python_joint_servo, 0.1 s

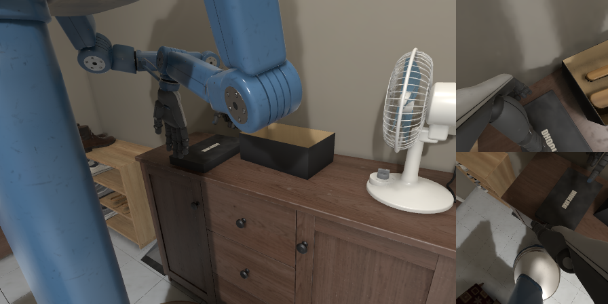R joints 10 10 -67 107 27 -91 70, 237 188 167, -73 18 -66, 69 18 -70, 42, tips 79 147 105, 38 204 137, 6 218 145, -25 206 139, -57 175 120. L joints 28 31 -50 86 34 -70 44, 667 183 119, -37 -10 -92, -93 -2 37, 136, tips 21 16 175, 30 -149 177, 6 -149 178, -18 -150 173, -40 -147 146. Torso joints 716. Camera -242 -543 437, 72 58 -37, 60 -80 -8
right.servo_j([0.170, 0.167, -1.162, 1.873, 0.472, -1.593, 1.219])
right.gripper.move(0.042)
right.move_thumb(0.079, 0.147, 0.105)
right.move_index(0.038, 0.204, 0.137)
right.move_middle(0.006, 0.218, 0.145)
right.move_ring(-0.025, 0.206, 0.139)
right.move_little(-0.057, 0.175, 0.120)
left.servo_j([0.495, 0.543, -0.872, 1.504, 0.598, -1.228, 0.764])
left.gripper.move(0.136)
left.move_thumb(0.021, 0.016, 0.175)
left.move_index(0.030, -0.149, 0.177)
left.move_middle(0.006, -0.149, 0.178)
left.move_ring(-0.018, -0.150, 0.173)
left.move_little(-0.040, -0.147, 0.146)
torso.move(0.716)

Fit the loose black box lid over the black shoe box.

right.servo_j([0.172, 0.165, -1.160, 1.848, 0.473, -1.575, 1.208])
right.move_index(0.038, 0.204, 0.138)
right.move_middle(0.006, 0.217, 0.145)
left.servo_j([0.494, 0.535, -0.874, 1.481, 0.595, -1.211, 0.756])
